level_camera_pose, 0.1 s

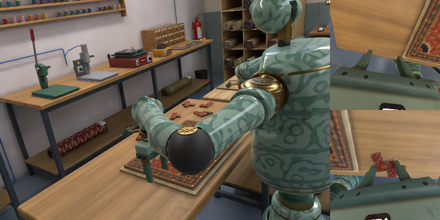R 351 579 1377, 0 100 0, 33 0 94, 54. L -84 497 764, 1 100 0, 58 0 81, 69. Base. Camera 1511, -4 36 93, 99 12 0
R588645594500600500533500594054 L479624441501600500558500581069 B500500500

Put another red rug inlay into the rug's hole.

R579642592500600500501500600044
